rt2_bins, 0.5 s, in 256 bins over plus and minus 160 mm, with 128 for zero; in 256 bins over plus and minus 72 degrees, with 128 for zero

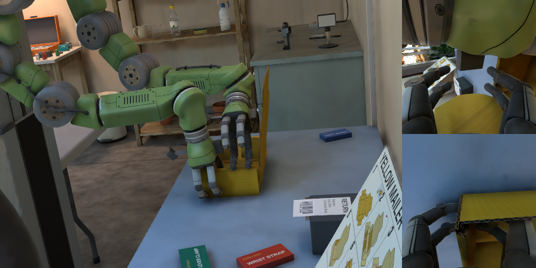R 468 -113 10, 14 5 -99, -1 100 5, 24, tips 19 -20 130, 18 20 131, -18 19 131, -18 -19 131. L 543 -145 120, 5 -85 -53, 3 53 -85, 67, tips 19 40 145, 18 -42 145, -18 -43 145, -18 39 146. Base. Camera 766 -1410 594, -22 93 -30, 97 19 -13

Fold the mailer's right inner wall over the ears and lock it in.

0 129 124 128 128 128 128 255 127 143 119 128 106 113 128 107 112 128 149 113 128 127 130 128 128 128 100 128 129 128 128 128 128 128 128 128 128 130 128 128 128 128
